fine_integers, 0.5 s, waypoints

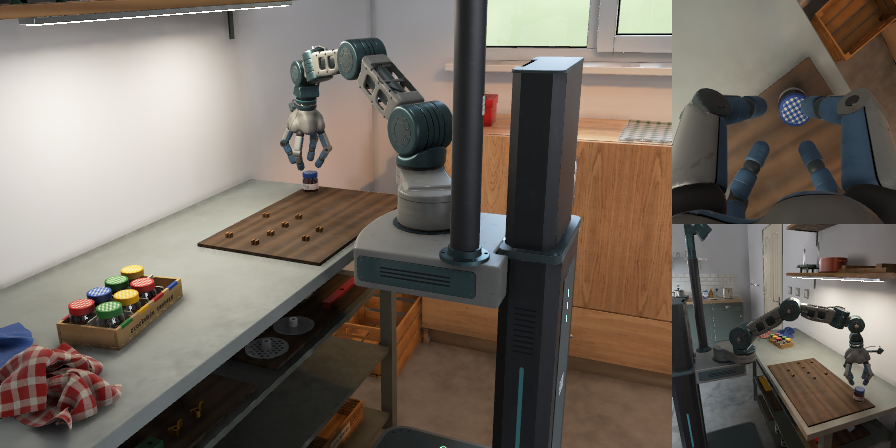R 599 -445 110, 11 -10 -99, -99 -14 -10, 57, tips 0 -38 158, 38 0 157, 0 38 158, -38 0 157. Base. Camera -393 1319 592, 43 -84 -32, -90 -44 -3
59913,-44451,11036,23546,-20641,2385,5694,0,-3795,15756,3791,0,15740,0,3800,15767,-3820,0,15715,0,0,0

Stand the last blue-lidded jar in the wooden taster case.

60056,-46240,10762,23109,-21326,2010,5700,0,-3755,15749,3799,0,15734,0,3758,15766,-3828,0,15709,3,0,2
